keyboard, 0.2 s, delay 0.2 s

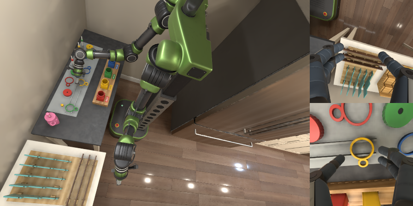R -237 1109 661, 0 100 1, 11 -1 99, 68, tips 0 -43 145, 12 41 147, -12 42 147. L 98 890 10, 0 100 0, 9 0 -100, 70, tips 0 44 146, 12 -43 147, -12 -43 147. Base. Camera 2012, 30 85 43, 94 -33 0

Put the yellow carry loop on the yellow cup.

R> f9 w1
